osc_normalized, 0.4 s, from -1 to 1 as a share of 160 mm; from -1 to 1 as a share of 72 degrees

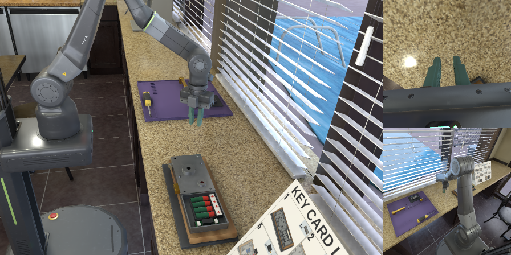R 545 -150 960, 0 -1 -100, 79 -62 0, 20. Base. Camera 261 -1140 1544, 23 83 -51, 97 -24 5

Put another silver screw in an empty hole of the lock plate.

[0.068, 0.364, -0.002, 0.004, 0.003, 0.224, 0.64, 0.000, 0.000, 0.000]
